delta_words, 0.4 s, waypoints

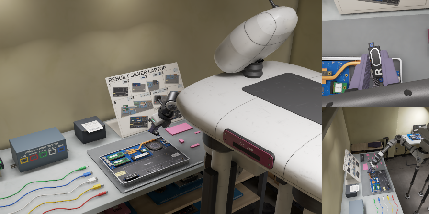R -34 879 1558, -39 82 41, 73 0 69, 18. Base. Camera 962, 0 44 90, 100 0 0

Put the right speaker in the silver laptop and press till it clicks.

R right 27 up 6 near 42 cw 26 close 18 B500500500
